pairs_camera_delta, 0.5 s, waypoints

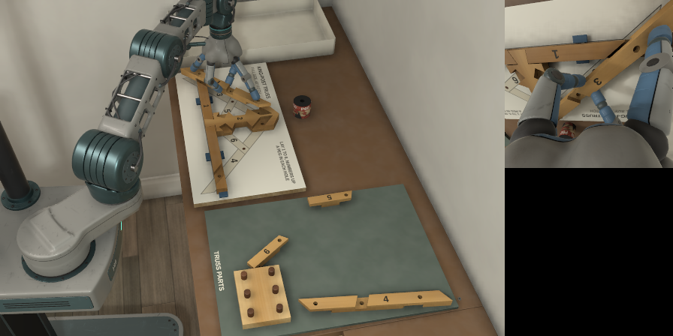R -81 -237 1664, 2 74 67, 64 -52 57, 20, tips 0 -21 156, 116 0 145, 0 18 155, -117 0 144. Base. Camera 1115, -2 -68 -73

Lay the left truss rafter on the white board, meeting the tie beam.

position x=+5 y=+10 z=+4 rotation rx=+3.9 ry=+1.6 rz=-1.9 grip=-15 thumb thumb_x=+0 thumb_y=+16 thumb_z=-8 index index_x=-6 index_y=+0 index_z=+4 middle middle_x=+0 middle_y=-27 middle_z=-17 ring ring_x=+6 ring_y=+0 ring_z=+5 | base forward=+0 left=+0 turn_left=+0.0
